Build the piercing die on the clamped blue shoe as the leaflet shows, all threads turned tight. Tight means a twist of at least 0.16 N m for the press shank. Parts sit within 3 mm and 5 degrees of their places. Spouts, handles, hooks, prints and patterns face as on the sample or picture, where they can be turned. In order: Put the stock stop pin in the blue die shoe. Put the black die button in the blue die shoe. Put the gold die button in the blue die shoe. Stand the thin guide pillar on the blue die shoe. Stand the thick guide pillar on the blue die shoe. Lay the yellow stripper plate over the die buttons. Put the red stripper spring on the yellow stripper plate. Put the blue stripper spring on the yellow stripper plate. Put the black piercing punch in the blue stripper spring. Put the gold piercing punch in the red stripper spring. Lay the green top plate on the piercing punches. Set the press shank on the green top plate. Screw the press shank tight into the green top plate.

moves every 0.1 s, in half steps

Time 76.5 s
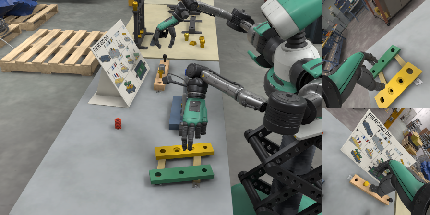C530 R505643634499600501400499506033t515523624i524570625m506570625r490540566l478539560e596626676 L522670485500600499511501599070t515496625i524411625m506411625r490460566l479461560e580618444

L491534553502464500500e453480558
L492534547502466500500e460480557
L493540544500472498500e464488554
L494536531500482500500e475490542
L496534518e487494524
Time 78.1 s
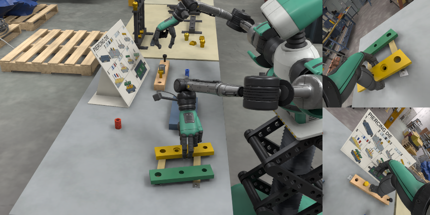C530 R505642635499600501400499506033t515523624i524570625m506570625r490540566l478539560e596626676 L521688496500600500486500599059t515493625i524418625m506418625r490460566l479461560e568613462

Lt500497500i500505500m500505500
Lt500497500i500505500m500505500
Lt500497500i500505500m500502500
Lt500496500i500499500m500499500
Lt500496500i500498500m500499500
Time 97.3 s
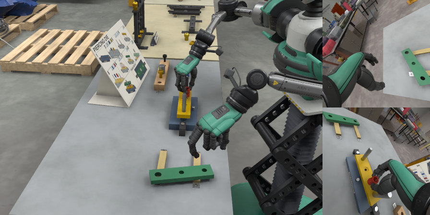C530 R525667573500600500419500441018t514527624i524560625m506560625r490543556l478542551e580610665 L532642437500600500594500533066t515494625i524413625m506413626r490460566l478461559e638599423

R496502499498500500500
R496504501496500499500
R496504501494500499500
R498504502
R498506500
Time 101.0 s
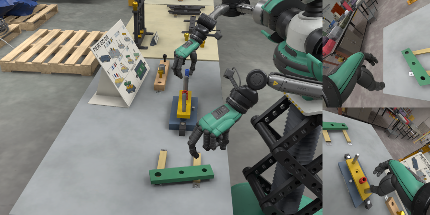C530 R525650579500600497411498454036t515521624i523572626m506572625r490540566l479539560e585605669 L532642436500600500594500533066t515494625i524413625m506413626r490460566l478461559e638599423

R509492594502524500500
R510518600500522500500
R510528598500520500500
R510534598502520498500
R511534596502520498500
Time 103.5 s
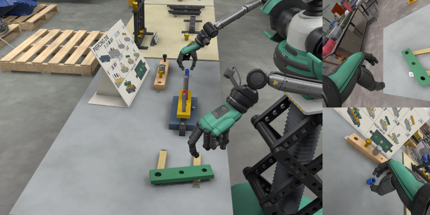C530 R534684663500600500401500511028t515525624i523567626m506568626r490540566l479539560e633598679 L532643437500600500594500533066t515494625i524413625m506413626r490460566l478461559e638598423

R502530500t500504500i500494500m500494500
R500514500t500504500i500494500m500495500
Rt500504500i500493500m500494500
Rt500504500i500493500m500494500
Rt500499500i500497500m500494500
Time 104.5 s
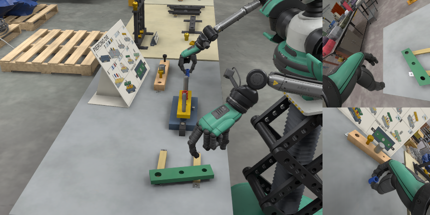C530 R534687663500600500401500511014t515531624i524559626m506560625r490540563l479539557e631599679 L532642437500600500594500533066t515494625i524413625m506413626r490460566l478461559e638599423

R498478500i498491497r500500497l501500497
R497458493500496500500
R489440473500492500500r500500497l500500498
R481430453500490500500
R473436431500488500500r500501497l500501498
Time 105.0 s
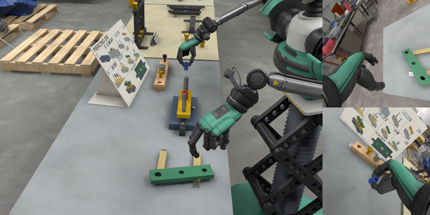C530 R531673656500600500400500505014t515531624i524559626m507560625r490540559l479539554e633597679 L532642437500600500594500533066t515494625i524413625m506413626r490460566l478461559e638599423

R468448418500488500500
R466456409500488500500
R466460407500488500500r500501498l500501499
R471460404500488500500
R475460403500488500500
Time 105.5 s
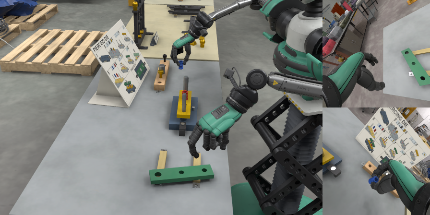C530 R523662631500600500400500494014t515531624i524559626m507560625r490541557l479541552e619600679 L532642437500600500594500533066t515494625i524413625m506413626r490460566l478461559e638599423

R479460402500488500500r499501499l500501499
R483462403500490500500
R488462401500490500500e426510485
R492460400500488500500e423502478
R496460401500488500500
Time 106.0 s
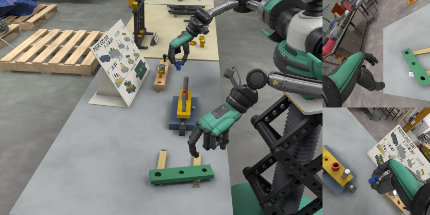C530 R519651604500600500401500484014t515531624i524559626m507560625r490542556l478542551e600603675 L532642437500600500594500533066t515494625i524413625m506413626r490460566l478461559e638599423

R500462402500488500500
R504462401500488500500
R506462401500488500500
R510462400498488500500
R516466401498488500500
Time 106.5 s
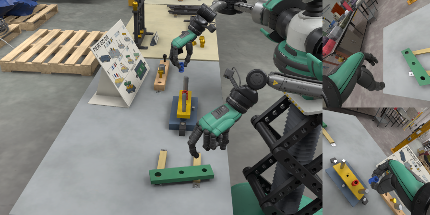C530 R520641577500600500404500473014t515531624i524559626m507560625r490542556l478542551e579603664 L532642437500600500594500533066t515494625i524413625m506413626r490460566l478461559e638599423

R517492406500488500500
R516524411500488502500
R513562435
R510588463e482528476
R505596485
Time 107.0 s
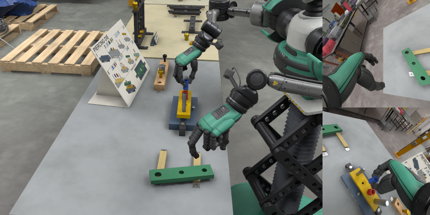C530 R523655560500600500406500467014t515531624i524559626m507560625r490542556l478542551e567607652 L532642436500600500594500533066t515494625i524413625m506413626r490460566l478461559e638599423

R503586496
R502564500
R500540500
R500518500
hold
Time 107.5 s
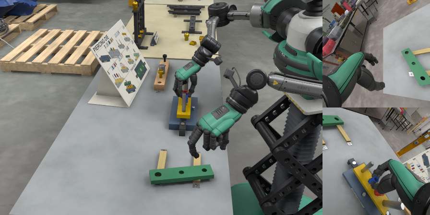C530 R524667560499600500406499467014t515531624i524559626m507560625r490542556l478542551e567613651 L532642437500600500594500533066t515494625i524413625m506413626r490460566l478461559e638598423

hold
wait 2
R500508500498500500500
R498516500494500499500
R496516501
R496512501
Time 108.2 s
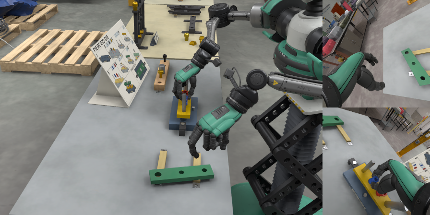C530 R523670560500600497406499467014t515531624i524559626m507560625r490542556l478542551e568614652 L532642437500600500594500533066t515494625i524413625m506413626r490460566l478461559e638598423

R498510500
R500508500
hold
hold
hold
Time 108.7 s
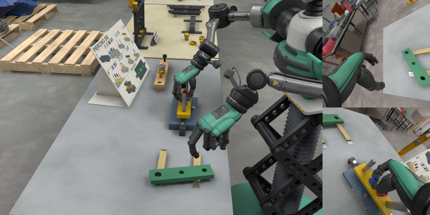C530 R523671560500600497406499467014t515531624i524559626m507560625r490542556l478542551e568614652 L532642437500600500594500533066t515494625i524413625m506413626r490460566l478461559e638598423

Rt501508498i499496499m500497499
Rt500499500i500499500m500499500
R500498500i500501500m500501500
Rt500499500i500501500m500502500
Rt500499500i500503500m500503500
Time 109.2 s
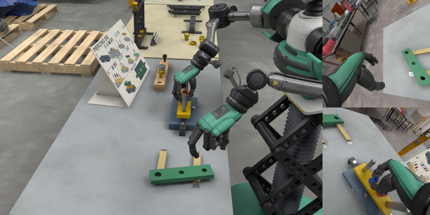C530 R523671560500600497406499467018t515529624i524560626m507562625r490542556l478542551e568614652 L532642437500600500594500533066t515494625i524413625m506413626r490460566l478461559e638598423

Rt500498500i500503500m500503500
Rt500493500i500510500m500508500r500500503l500499503
Rt500494500r500499504
Rt500497500r500498508l501498506
hold
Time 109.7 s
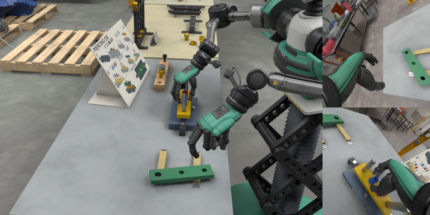C530 R523671560500600497406499467033t515523624i524571626m507570625r490540562l478540556e568614652 L532642437500600500594500533066t515494625i524413625m506413626r490460566l478461559e638598423

Rl500500503
Rr500500502l500500502
Rr500500502
hold
Rl501500501
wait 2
R502478500t500497500i499502499m500503500
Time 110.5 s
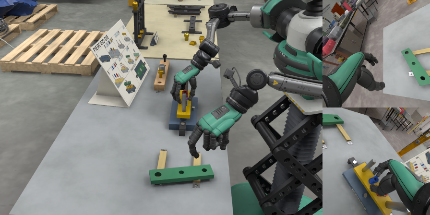C530 R523671560500600497406499467033t515523624i524571626m507570625r490540566l479540559e568614652 L532642437500600500594500533066t515494625i524413625m506413626r490460566l478461559e638598423

R502454500
R499428504500506500500
R497410514502512500500i500501500
R495408536502516500500
R492420560502520498500
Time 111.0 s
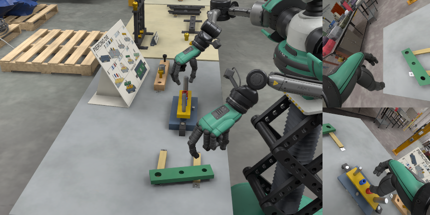C530 R522650565499600498403499476038t515520624i523573625m507573625r490540566l479540559e569607654 L532642436500600500594500533066t515494625i524413625m506413626r490460566l478461559e638598423

R489450583500520498500
R488480600500518500500
R486502607500518500500
R486514607502516498500
R486518605502514498500
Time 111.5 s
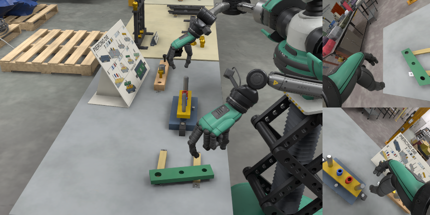C530 R519648592500600498400500492038t515520624i523573625m507573625r490540566l479540559e585604668 L532642437500600500594500533066t515494625i524413625m506413626r490460566l478461559e638598423

R486518605500514500500
R485518605500516500500
R485518605502516500500
R486518607502516500500
R486518607500514500500
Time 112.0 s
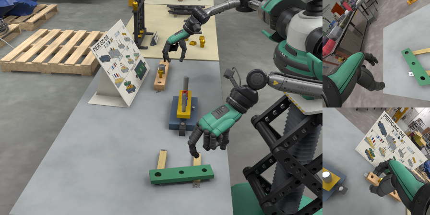C530 R515653621500600499400500507038t515520624i523573625m507573625r490540566l479540559e603603676 L532642437500600500594500533066t515494625i524413625m506413626r490460566l478461559e638598423

R484516607500514500500
R485516605502516500500
R486518605502516500500
R486518605500516500500
R486518607500514500500e522500504
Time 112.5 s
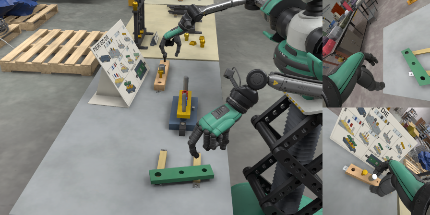C530 R512657649500600499402500520038t515520624i523573625m507573625r490540566l479540559e613601679 L532642437500600500594500533066t515494625i524413625m506413626r490460566l478461559e638598423

R486518607502514500500e516504503
R486518607502516500500e509502504
R485516605502516500500e502500500
R485518605502516500500e496502499
R487524603500514500500
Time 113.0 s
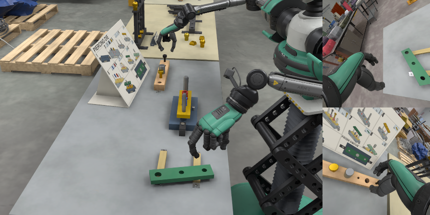C530 R508663678500600499406500534038t515520624i523573625m507573625r490540566l479540559e615601679 L532642437500600500594500533066t515494625i524413625m506413626r490460566l478461559e638599423

R487528595500514500500
R487534581502512500500
R494534550
R498530520
R499516504
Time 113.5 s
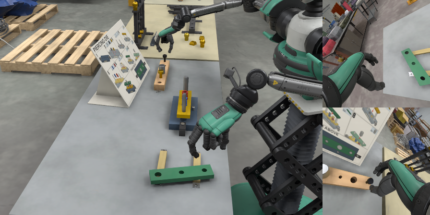C530 R506671693500600500408500540038t515520624i523573625m507573625r490540566l479540559e611603678 L532642437500600500594500533066t515494625i524413625m506413626r490460566l478461559e638599423

hold
R500500498500502500500
hold
hold
hold
R502514498t500505500i500496500m499495500
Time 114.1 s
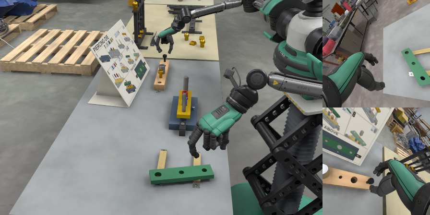C530 R506671692500600500409500540038t515520624i523573625m507573625r490540566l479540559e611603678 L532642437500600500594500533066t515494625i524413625m506413626r490460566l478461559e638599423

R504528499
R502530500t500505500i500496500m500495500
R500524500t500504500i500496500m500495500
R500514500t500504500i500496500m500495500
Rt500504500i500496500m500495500
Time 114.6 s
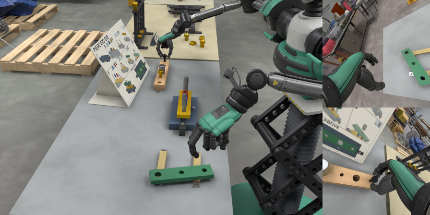C530 R506678692500600500408500540024t515527624i523567625m506565626r490540566l479540559e610604678 L532642437500600500594500533066t515494625i524413625m506413626r490460566l478461559e638599423

Rt500504500i500496500m500494500
Rt500504500i500496500m500494500
Rt500499500i500496500m500499499
Ri500495500m500500499
Rt500505499i500499500m500496499
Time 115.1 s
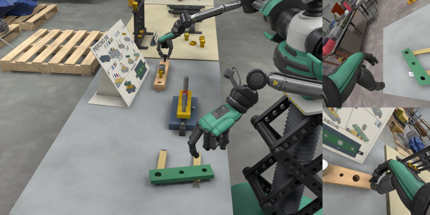C530 R506677692500600500408500540019t515528625i524561626m506562625r490540566l479540559e610604678 L532642437500600500594500533066t515494625i524413625m506413626r490460566l478461559e638599423

Rt501514497i499498499m500493498r500501498l500500498
R502496500t501515496i499497498m500492497r500500497
R502480500t501515496i499495498m500492497l501500497
R500456500t500513496i499494498r500500497
R499428496500496500500r500500497l501501498
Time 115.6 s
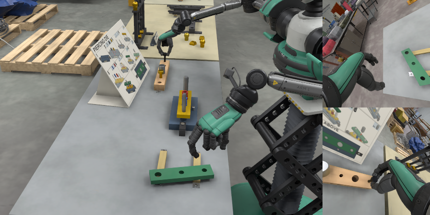C530 R506673692500600500409500540016t516531624i524562625m507561626r490540563l479540556e611603678 L532642437500600500594500533066t515494625i524413625m506413626r490460566l478461559e638599423

R499410485500490500500t500514496m499491496r500500497l500500498
R496410460500484500500t501516495i499493498m499490496r500500497l500500498
R493426433500480500500t501517494i499492497m499489495l500500498
R492450411500480500500t501518494i499491497r500501497l500501498
R490470398500482500500l500501498
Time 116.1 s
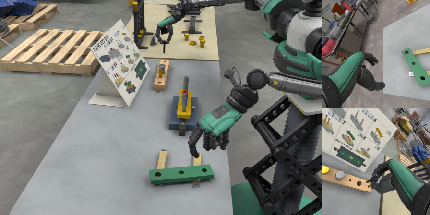C530 R505653679499600500404499527015t516531624i524562625m506560626r490540559l479540553e613601679 L532642437500600500594500533066t515494625i524413625m506413626r490460566l478461559e638599423

R492484392500484500500i499492498r500501498l500501498
R494490392500484500500
R497494393498484498500
R500492392498484500500r500501499
R502492392500484500500
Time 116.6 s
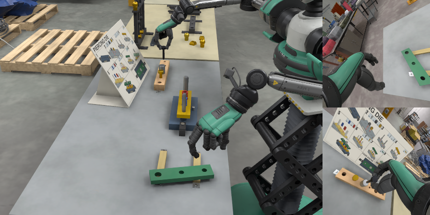C530 R503651650500600500401500513015t516531624i524562625m506560626r490541557l478541551e608602678 L532642437500600500594500533066t515494625i524413625m506413626r490460566l478461559e638599423

R504492393500484500500
R508492393498484500500i498492497r499501499e463502490
R512492394498486500500e461498490
R514490395500486500500
R518492393500484500500
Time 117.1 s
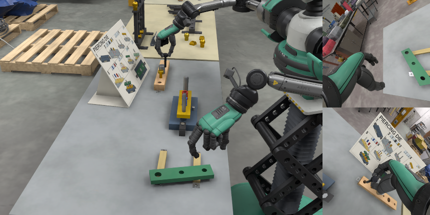C530 R506649622500600500400500499015t516531624i524562625m506560626r490542556l478541551e598603675 L532643437500600500594500533066t515494625i524413625m506413626r490460566l478461559e638599423

R520490394500484500500
R522492394500484500500
R526492395498484500500
R529492398498484500500
R531492398500484500500e446496464
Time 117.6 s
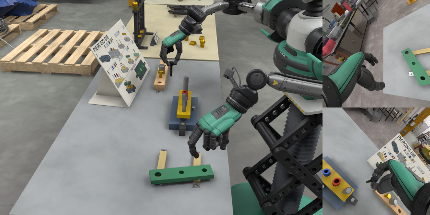C530 R511647593500600500401500484015t516531624i524562625m506560626r490542556l478541551e585604668 L532642437500600500594500533066t515494625i524413625m506413626r490460566l478461559e638599423

R533492399500484500500
R535492399500484500500
R537496399500484500500
R533506409500486500500
R530514423498488500500
